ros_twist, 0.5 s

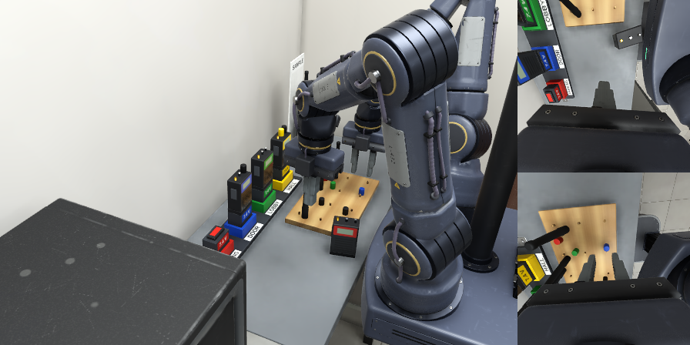R 276 -214 91, 0 0 -100, -100 -1 0, 30. L 305 91 176, 1 0 -100, -99 15 -1, 0. Base. Camera 17 915 763, 38 -77 -52, -89 -45 1

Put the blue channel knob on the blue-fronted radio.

right_twist: {linear: {x: -0.009, y: -0.001, z: -0.058}, angular: {x: 0.00, y: 0.00, z: 0.00}}
right_gripper: {position: 0.030}
left_twist: {linear: {x: -0.046, y: 0.013, z: -0.011}, angular: {x: 0.01, y: 0.01, z: -0.04}}
left_gripper: {position: 0.000}
cmd_vel: {linear: {x: 0.000, y: 0.000}, angular: {z: 0.000}}
